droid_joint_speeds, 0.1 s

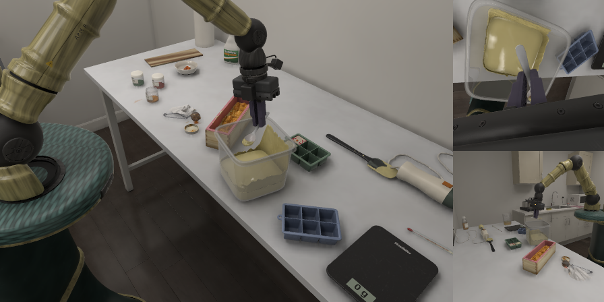R joints -51 42 -21 91 3 46 151, 525 295 216, 16 -14 -98, 87 -46 20, 8. Torso joints 780. Camera 521 -448 709, -9 77 -63, 99 11 0

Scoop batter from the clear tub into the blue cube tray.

[0.00, 0.00, 0.00, 0.00, 0.00, 0.00, 0.00, 0.95, 0.000]
